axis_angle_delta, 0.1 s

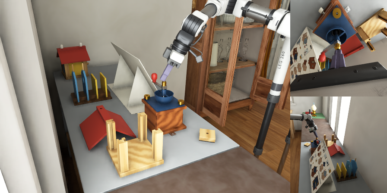R 761 -205 978, 38 -22 -90, 50 87 0, 0. Base. Camera 1183 533 1288, -38 -82 -42, -91 42 0

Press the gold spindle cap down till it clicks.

position: 0.0 -0.1 0.7; rotation: 0.49 0.75 -0.45 0.3; gripper: 0.0
base: 0.0 0.0 0.0
